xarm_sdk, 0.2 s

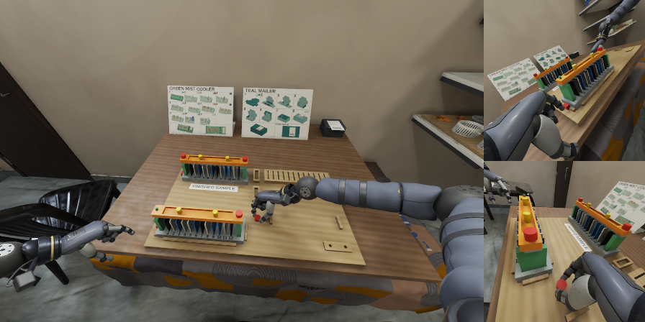R 471 -136 852, -25 35 -90, 82 58 0, 7, tips 15 30 124, 16 61 125, 6 44 66, -10 41 58, -22 41 53. L 436 315 882, 2 -43 -90, -69 65 -32, 47, tips 15 -4 124, 15 -88 126, 6 -43 74, -10 -40 66, -22 -39 59. Base. Head -10 41. Camera 133 -15 1439, 74 -13 -66, -18 -98 0
right.set_servo_cartesian([471.3, -136.5, 852.3, 179.9, -25.4, 125.4])
right.set_gripper_position(64)
right.move_thumb(15.2, 30.5, 123.9)
right.move_index(15.6, 61.1, 125.1)
right.move_middle(6.2, 44.2, 65.6)
right.move_ring(-9.7, 41.0, 58.1)
right.move_little(-21.5, 40.8, 53.1)
left.set_servo_cartesian([435.8, 315.2, 881.9, -160.3, -16.3, -139.1])
left.set_gripper_position(412)
left.move_thumb(14.6, -4.4, 124.4)
left.move_index(14.5, -88.4, 125.5)
left.move_middle(6.2, -43.4, 74.0)
left.move_ring(-9.9, -40.2, 65.9)
left.move_little(-21.6, -39.2, 59.4)
base.move(0.0, 0.0, 0.0)
head.move(-10.2, 41.3)

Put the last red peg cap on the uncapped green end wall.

right.set_servo_cartesian([470.8, -135.2, 900.2, 179.9, -25.4, 123.8])
right.set_gripper_position(0)
right.move_thumb(17.1, 47.4, 118.3)
right.move_index(18.2, 45.1, 119.2)
right.move_middle(6.2, 44.2, 63.6)
right.move_ring(-9.8, 41.3, 57.4)
right.move_little(-21.4, 41.2, 51.8)
left.set_servo_cartesian([435.6, 315.3, 882.0, -160.2, -16.3, -139.2])
left.set_gripper_position(413)
left.move_thumb(14.5, -4.5, 124.4)
left.move_index(14.6, -89.2, 125.5)
left.move_middle(6.2, -43.8, 73.5)
left.move_ring(-9.9, -40.2, 65.5)
left.move_little(-21.4, -39.2, 59.4)
